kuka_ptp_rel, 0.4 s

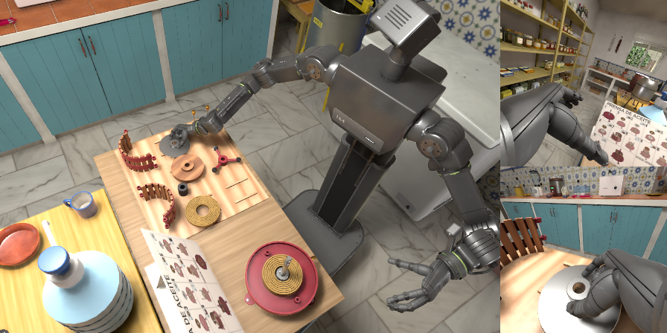R joints -7 53 -12 84 -6 -51 144, 461 -570 833, 67 -6 -74, -9 -100 0, 30, tips 13 10 104, 13 69 106, 6 36 62, -8 34 56, -18 33 50. L joints -1 53 31 125 71 -61 64, 486 344 1217, 49 -73 -49, -86 -49 -12, 81, tips 13 10 103, 18 -89 104, 3 -89 105, -11 -90 102, -24 -88 86. Torso joints 806. Base. Camera 913 269 1960, -44 -39 -81, -73 68 6

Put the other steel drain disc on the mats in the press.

R: PTP_REL {A1 0.21, A2 -0.11, A3 -0.03, A4 -0.35, A5 0.00, A6 0.21, A7 -0.14}
R: GRIP(24.6)
R: SET_thumb({thumb_x 0.3, thumb_y 5.2, thumb_z 0.0})
R: SET_index({index_x 0.2, index_y -4.2, index_z 0.0})
L: PTP_REL {A1 0.07, A2 0.05, A3 -0.11, A4 -0.03, A5 -0.04, A6 0.03, A7 0.05}
